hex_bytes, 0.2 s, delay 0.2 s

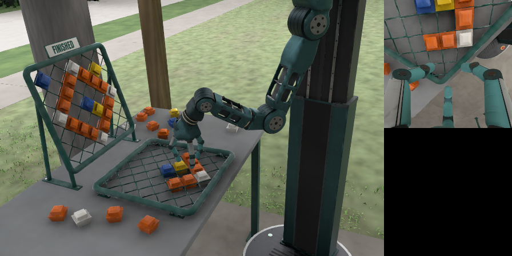R -55 648 1093, 0 100 0, 95 0 -30, 62, tips 0 -39 153, 34 20 152, -34 19 152. Base. Camera 803, -3 43 90, 100 7 0

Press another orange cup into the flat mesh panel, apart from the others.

80080080080080080094780080080080080080080080080092F7F771C
